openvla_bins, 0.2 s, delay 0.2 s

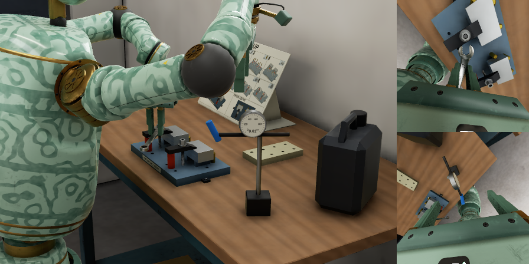R 90 -113 1381, 0 94 35, -14 35 -93, 110. L -113 -5 1758, 1 93 36, 97 8 -22, 15. Base. Camera 716, -1 -94 -35

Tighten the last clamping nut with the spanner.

128 128 128 128 128 128 255 128 128 128 128 128 128 0 128 128 128
